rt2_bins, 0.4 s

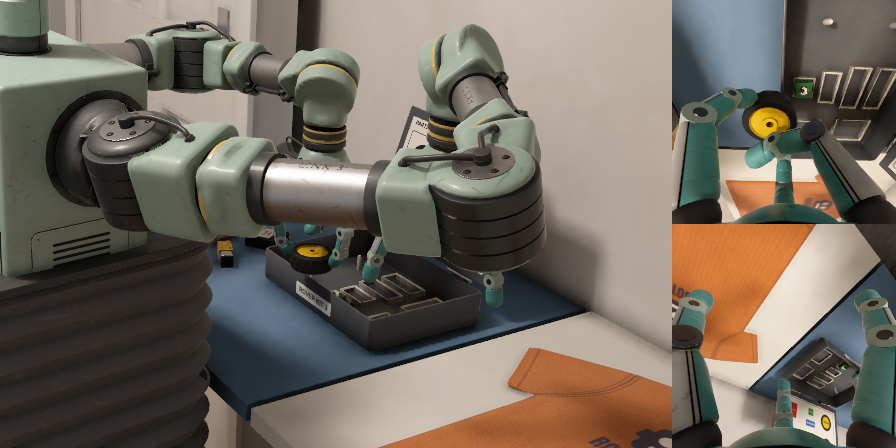R 360 -351 981, 0 0 -100, 0 100 0, 142, tips 0 -82 147, 71 41 147, -71 41 147. L 439 -50 883, 0 0 -100, 91 42 0, 55, tips 0 -28 102, 33 -20 147, -34 -20 147. Base. Camera -532 -1134 1494, 63 68 -37, 75 -66 6

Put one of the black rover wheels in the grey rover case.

0 128 128 128 128 128 128 0 128 128 128 128 128 128 128 128 128 196 160 125 129 128 151 185 128 128 128 128 128 128 128 128 128 128 128 128
